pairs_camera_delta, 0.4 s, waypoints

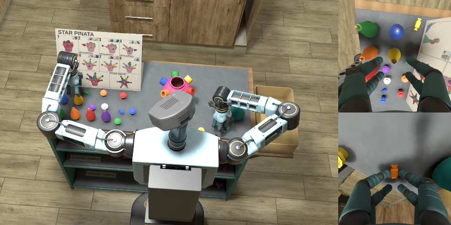R 263 75 1932, 13 68 72, 77 -53 36, 14, tips 19 -16 131, 19 15 131, -19 14 130, -19 -13 130. L -447 -113 1892, -4 52 85, -2 -85 52, 48, tips 19 32 131, 19 -32 131, -19 -32 131, -19 32 131. Base. Camera 2566, 4 -52 -85

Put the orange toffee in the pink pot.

R: position x=+0 y=-3 z=-5 grip=-14 thumb thumb_x=+0 thumb_y=+8 thumb_z=-3 index index_x=+0 index_y=-10 index_z=-4 middle middle_x=+0 middle_y=-9 middle_z=-3 ring ring_x=+0 ring_y=+10 ring_z=-3 | L: position x=+0 y=+0 z=+0 grip=-1 index index_x=+0 index_y=-1 index_z=+0 middle middle_x=+0 middle_y=-1 middle_z=+0 ring ring_x=+0 ring_y=+1 ring_z=+0
